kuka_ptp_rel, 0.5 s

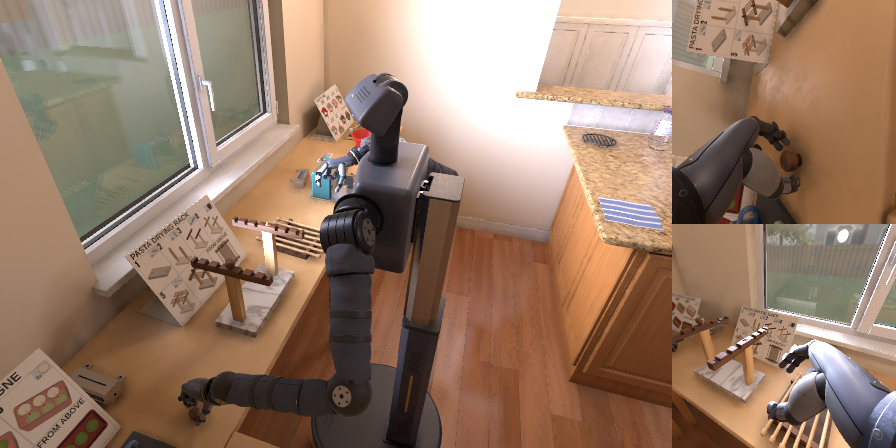R joints -47 42 54 132 105 -61 -6, 322 -330 323, 10 60 -79, 96 15 24, 53, tips 15 12 124, 24 81 125, 6 81 126, -10 40 66, -21 39 60. L joints -24 42 7 95 56 -30 -59, 414 469 26, 30 37 -88, -78 63 0, 46, tips 15 -16 125, 24 -77 125, 6 -77 126, -10 -40 66, -21 -39 59. Torso joints 810. Base. Camera -146 929 1059, 27 -78 -56, -94 -33 0

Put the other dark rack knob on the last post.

R: GRIP(53.5)
L: PTP_REL {A1 0.07, A2 0.00, A3 -0.05, A4 -0.08, A5 0.04, A6 0.02, A7 -0.05}
L: GRIP(32.1)
L: SET_thumb({thumb_x -0.1, thumb_y -6.4, thumb_z -0.2})
L: SET_index({index_x -0.5, index_y 9.0, index_z -0.4})
L: SET_middle({middle_x 0.0, middle_y 9.3, middle_z -0.6})
